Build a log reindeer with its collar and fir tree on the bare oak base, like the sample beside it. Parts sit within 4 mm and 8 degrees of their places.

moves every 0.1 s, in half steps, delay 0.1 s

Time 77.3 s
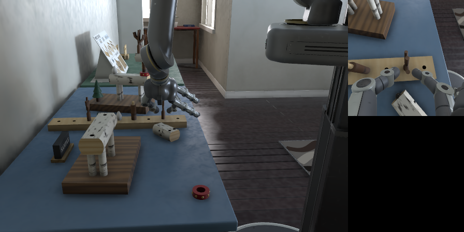C521 R491590504503580560600500496026t500474676i530624657m500524678r470625657e511441484

R500518513
hold
R500500500
Rt500503500m500496500
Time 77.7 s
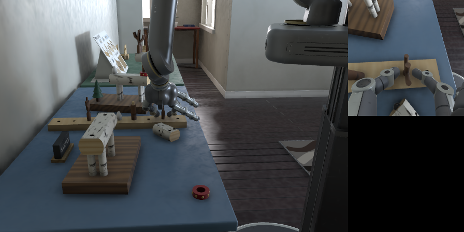C521 R491594507503580560600500496026t500474676i530624657m500524678r470625657e510445487

Rt500505500m500495500
R500500500t500505500m500495500
Rt500505500m500495500
Rt500505500m500495500
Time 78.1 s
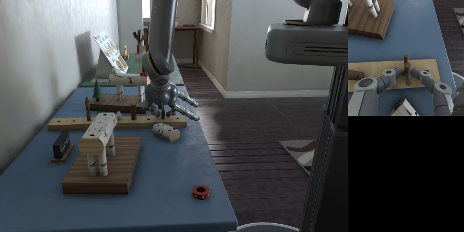C521 R491594507503580560600500496018t500478676i530624657m500519678r470625657e510445487

Rt500505500m500495500
Rt500505500m500494500
Rt500507497i500498502m500487495r500498502
Rt500516492i500494505m500474486r500494505
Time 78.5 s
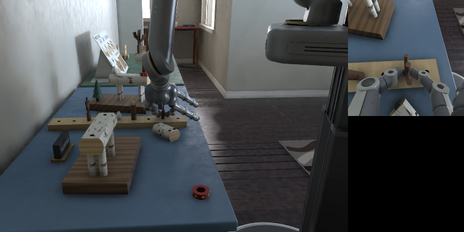C521 R491594507503580560600500496011t500482676i530624657m500516679r470625657e510445487

Rt500524487i500493506m500462477r500493506
R500498500i500492506m500464479r500492506
R500486500t500524489i500492506m500463479r500492506
R500472500t500523489i500492506r500492506
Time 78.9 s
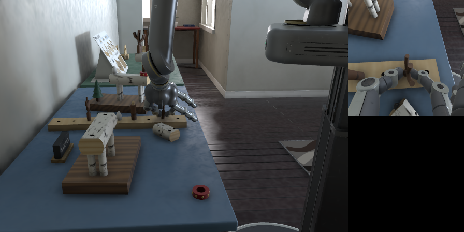C521 R491594507503580560600500496008t500483675i530617663m500515678r470617663e510445487

R501460493501496502500i500492505r500492505
R504456482501490502500i500492505r500492505
R508464464500480500500i500492505r500492505e515464485
R513478451499472498500i500492505r500492505e509476482
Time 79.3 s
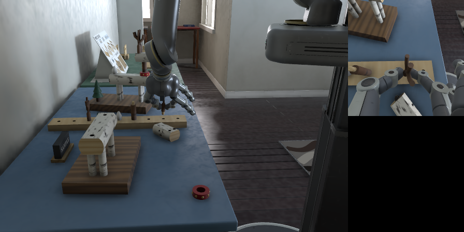C521 R492585504498580560600501502008t500483675i530607670m500514678r470607670e514437485

R514488445500468500500i500492505r500492505e503484471
R515494442500468500500i500493504r500494503e499492469
R514496441500468500500e496496471
R513498443500466500500e494498471
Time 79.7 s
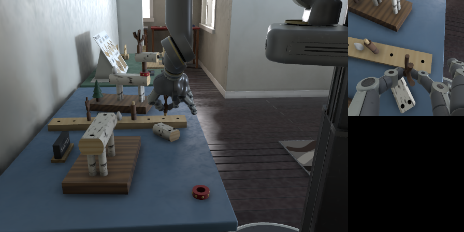C521 R495583491484580558596500526008t500483675i530598675m500514678r470599675e515433479

R513498443500466500500r500498501e494500471
R515498442500468500500e495502473
R513502448500470500500
R511508456500474500500
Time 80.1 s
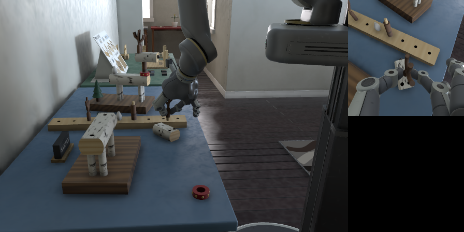C521 R497582478470580552587500550008t500483675i530597676m500514678r470597676e514433473

R508516471500484500500
R504524487500492500500
R500518496
hold
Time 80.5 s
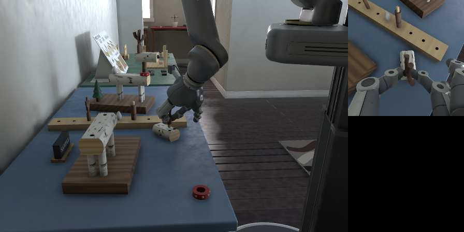C521 R498586473464580549581500559008t500483675i530597676m500514678r470596676e511437469

hold
hold
R500504500501502497500
R499510498503506494500
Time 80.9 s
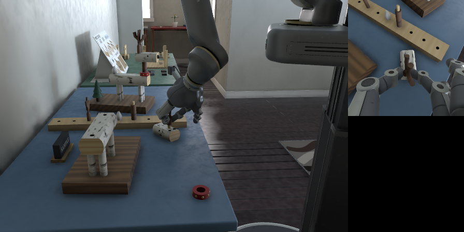C521 R498586473464580549581500559008t500483675i530597676m500514678r470596676e510438469

R499512498504506495500
R499510498504502498500
R500510500
R501512502
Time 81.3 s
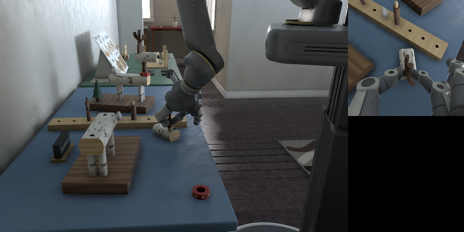C521 R498589473468579552582496557008t500483675i530597676m500514678r470596676e509440466

R500512500
R500510500
R500510500
hold
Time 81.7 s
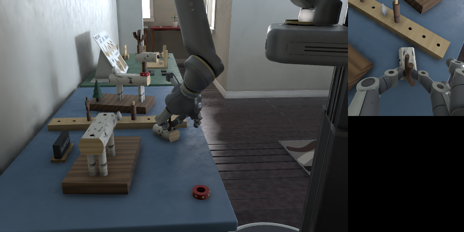C521 R498591473468579552582496557008t500483675i530597676m500514678r470596676e507443466

hold
hold
Rt500516493m500472486r500499500
Rt500505498m500491497r500499500
Rt500499500m500501500r500501500
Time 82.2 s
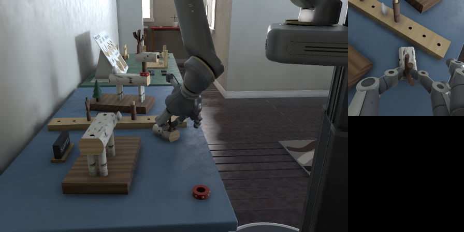C521 R498592473468579552582496557008t500483675i530597676m500515678r470596676e507443466

Rt500498500m500502500r500501500
Rt500497500m500503500
Rt500496500i500502499m500504500r500501499
R501500502t500492500i500514492m500508499r500514492
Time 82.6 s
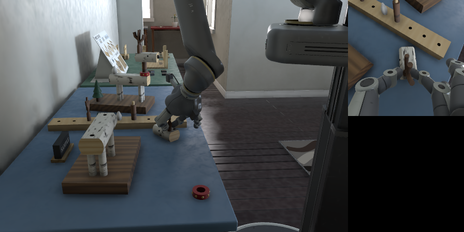C521 R498592473468579552582496557013t500481675i530597676m500518678r470597676e507443466

Rt500494501i500520487m500506500r500517490
Ri500520486r500516490
Ri500514490m500501500r500515489
R501496497i500509493r500512490
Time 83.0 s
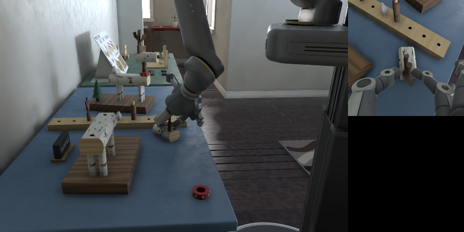C521 R498592473468579552582496557026t500475676i530614665m500524678r470611667e507443466

R508482489i500505496r500509492
R517462480i500502498r500505496e517464493
R519434476i500504496r500503498e535436493
R514414479e553414493
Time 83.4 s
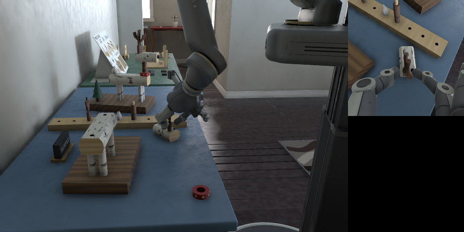C521 R500588470468579552582496557027t500474676i530621660m500524678r470623658e509439465

R505414488
R494428501499496498500
R469450518499486498500
R446470530499478498500
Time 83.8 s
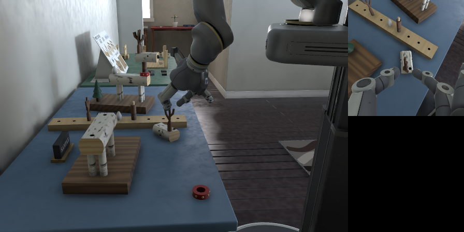C521 R501570468467580551581496558027t500474676i530622660m500524678r470625657e522421465

R426490541497470499500e522488563
R413504545496466500500e513502577
R411516549495464498500e506512576
R411522549496462497500e502520573
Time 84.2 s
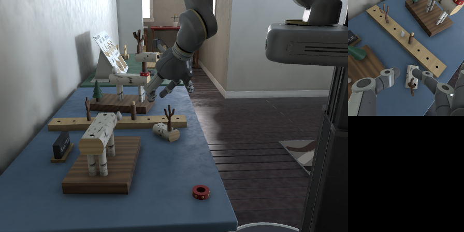C521 R486567476458581541567497574027t500474676i530622660m500524678r470625657e527417477

R410526547496462497500
R409528550495462498500
R409528550495462498500
R409528550495462498500
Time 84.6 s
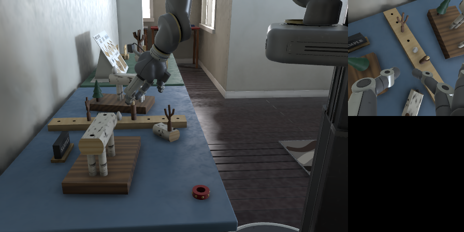C521 R465572486451583526543497590027t500474676i530622660m500524678r470625657e527423492

R408530548496462497500
R408530548496462497500
R410528547496464497500
R416526546497466499500
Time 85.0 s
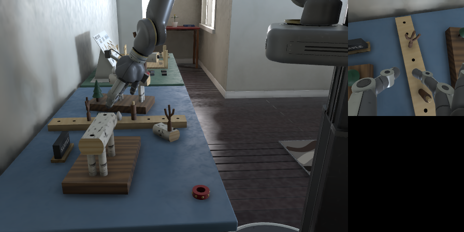C521 R445579496448585509515499599027t500474676i530622660m500524678r470625657e525432502

R434522534497472499500
R456516523499482498500
R477508512500492500500
hold
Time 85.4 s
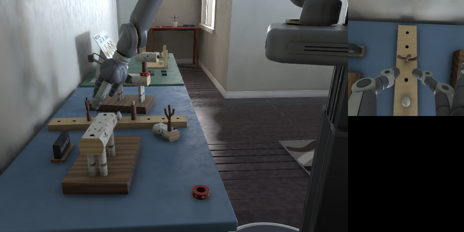C521 R430583504449586497494500600027t500474676i530622660m500524678r470625657e521442507

hold
R500502500
R492514497
R483526498
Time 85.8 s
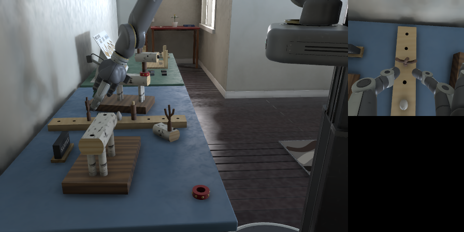C521 R429584505449586497494500600027t500474676i530622660m500524678r470625657e521443508

R477536499
R474540498i500503497
R478534498
R486524498i500505496
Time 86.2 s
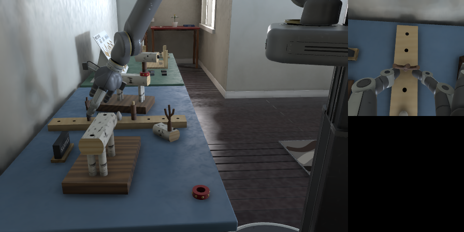C521 R425591504449586496494500600027t500474676i530622660m500524678r470625657e517451507

hold
R498502501i500504497
Ri500501499
Rt500504500m500496500
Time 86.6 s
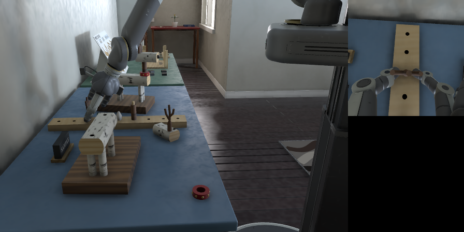C521 R423594504449586497494500600027t500474676i530625656m500524678r470625657e515454507

Rt500505500i500499501
Rt500505500m500496500
Rt500505500m500496500
Rt500505500m500496500
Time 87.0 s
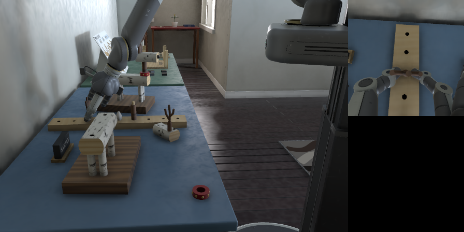C521 R423594504449586497494500600019t500478676i530624658m500521678r470625657e515454507

Rt500505500m500496500
Rt500505500m500495500
Rt500504498m500494498
Rt500513494i500497503m500480491r500497503
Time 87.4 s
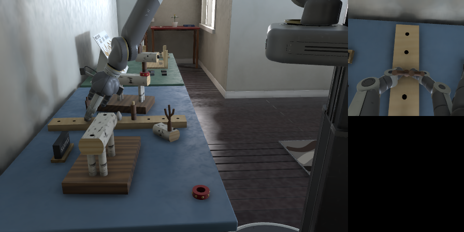C521 R423594504449586497494500600012t500482676i530625657m500518678r470625657e515454507

Rt500521489i500493506m500467482r500493506
R502498499t500524488i500491508m500464480r500491508
R502482499i500492506m500464480r500492506
R505464497i500492506r500492506
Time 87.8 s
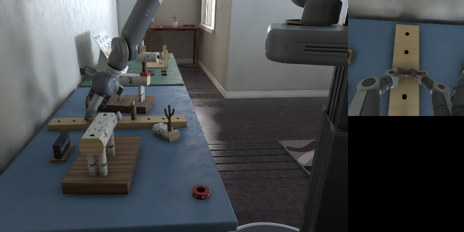C521 R423594504449586497494500600008t500484675i530619662m500516677r470619662e515454507

R522452495500496500500i500493505r500493505
R541448492500490500500r500497502
R569452489500484500500
R591464484499480498500
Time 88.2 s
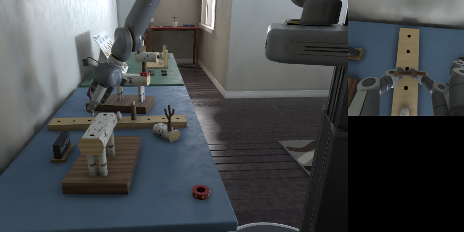C521 R427585503449586495490500600008t500484675i530607671m500516677r470607671e520445508

R601474481497478499500
R602480479498478501500
R604482479500478500500
R604482479499476498500i500502499
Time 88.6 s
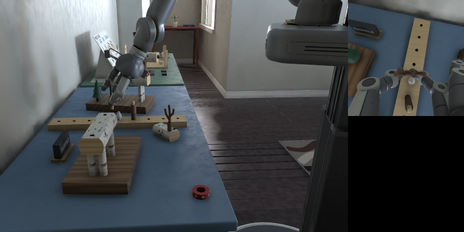C521 R449578499450586488475499597008t500484675i530606672m500516677r470605672e536436520

R602482479497476499500
R604484479497476499500
R603488478499478498500
R602492476499478498500
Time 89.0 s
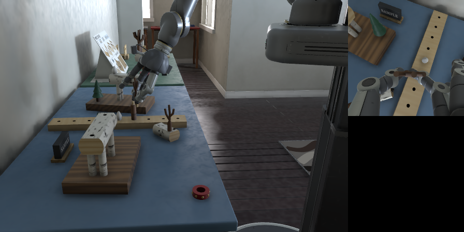C521 R472574494453586479458499591008t500485675i530607671m500516677r470605672e553431529

R601496472497476499500
R597502470497476499500
R583514468499478498500
R562526468499482498500
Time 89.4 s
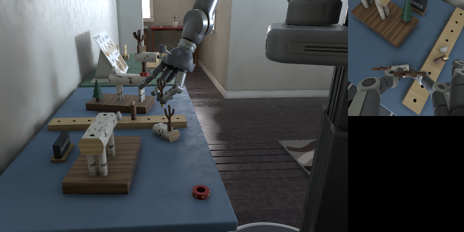C521 R495573488457586471443499582008t500485675i530608670m500516677r470605672e567429534

R538540469499486498500
R516548471499492498500
R499548476499496498500
R488540481
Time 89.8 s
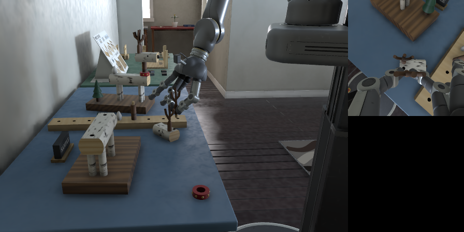C521 R504581481461586466435500576008t500485675i530608670m500516677r470605672e566436539

R491522491
hold
R500500500
hold
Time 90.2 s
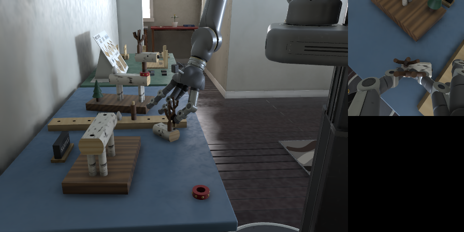C521 R503586478462586466434500575008t500485675i530608670m500516677r470605672e561441540

hold
R501504497504500503500
R502508495505502504500
R503508494504504503500
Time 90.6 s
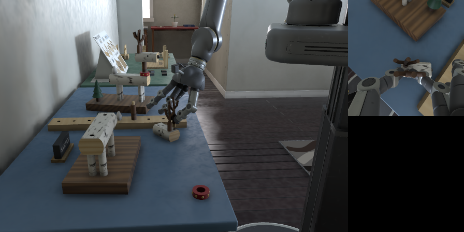C521 R503587478461586467434499575008t500485675i530608670m500516677r470605672e560442540

R503508496503502501500
R500510500
R498512501
R500500500
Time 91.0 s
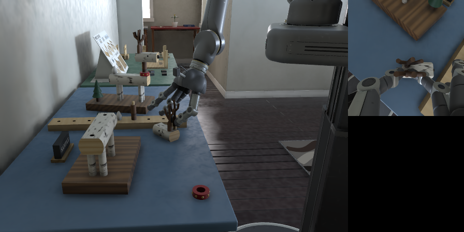C521 R503589477459586469435496576008t500485675i530608670m500516677r470605672e558444540

Rt500521490m500463480r500503498
hold
hold
hold
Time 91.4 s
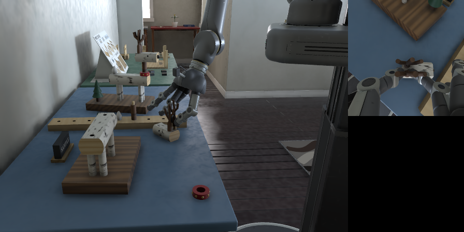C521 R503589477459586469435497576007t500485674i530608670m500516677r470605672e558443540

hold
R500492500
R501484502
hold
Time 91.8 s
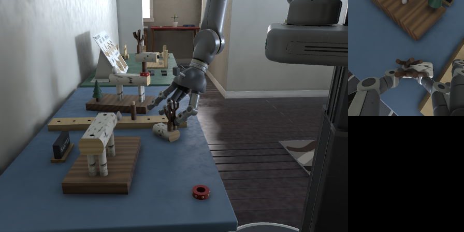C521 R503587477459586469435497576008t500485674i530608670m500516677r470605672e558443539

hold
R499500498
hold
hold
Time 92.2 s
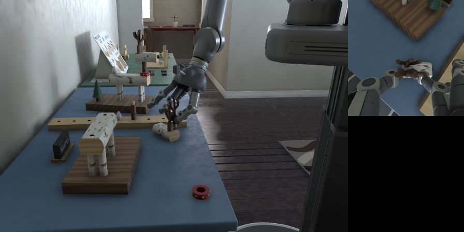C521 R503587477459586469435497576008t500485674i530608670m500516677r470605672e558441539

hold
R498502501501500502500
R498506501502502504500
R499510498
R499510498503502501500
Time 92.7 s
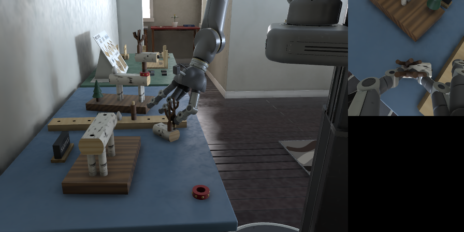C521 R503587477458586470436495576008t500485674i530608670m500516677r470606672e558442539

R500510500
R500512500
R500512500
R500512500
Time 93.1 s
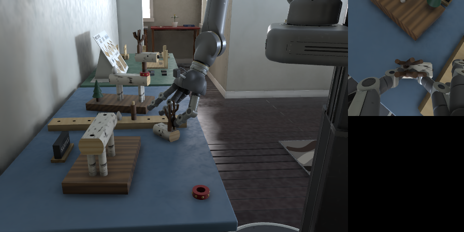C521 R502590477457586471436494577008t500485674i530608670m500516677r470606672e556445540

R500510500
R500508500
hold
hold
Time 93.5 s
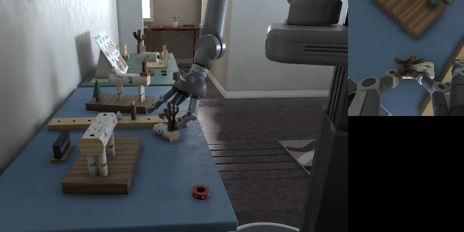C521 R502592477457586471436494577008t500485674i530608670m500516677r470606672e555447541

Rt500516493m500471485r500502499
Rt500506498m500490496r500501500
Rt500499500m500501500
Rt500498500m500502500
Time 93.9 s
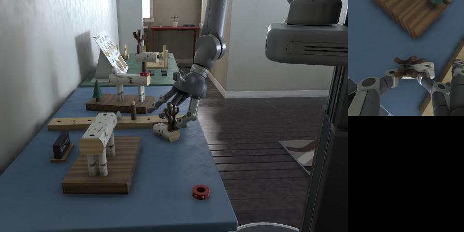C521 R502592477457586471436494577008t500484675i530608670m500516677r470607671e555447541

Rt500497500m500502500
Rt500496500m500503500
Rt500492500i500508494m500506500r500509494
Ri500512491m500505500r500507495
Rt500495501i500512490r500513490
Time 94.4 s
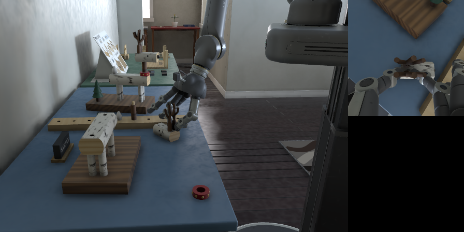C521 R502592477457586471436494577018t500479675i530609670m500521678r470606671e555447541

Rt500497501i500509493r500508493
R503496501i500506494r500508493
R508482507i500505496r500507495
R515464515
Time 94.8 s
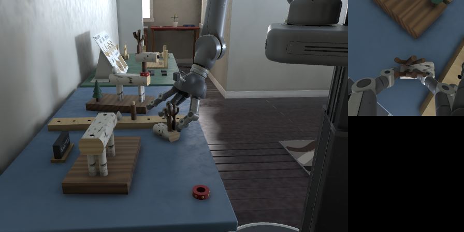C521 R503592477458586471436494577026t500474676i530622660m500524678r470613667e556447541

R513446529498504501500r500513489
R506438542496510502500t500497500m500502500r500510491
R486442555493518504500
R464450561492526506500
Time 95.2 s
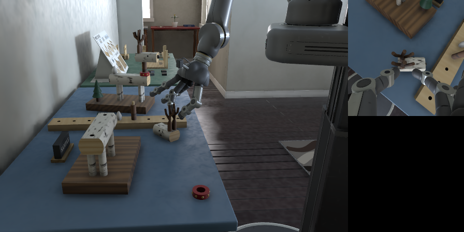C521 R505581483456585472440494579027t500474676i530625657m500524678r470621660e567436539

R448460568492532506500r500505496
R438470566491536509500
R430484561491536509500r500504496
R429496558493532508500r500501499
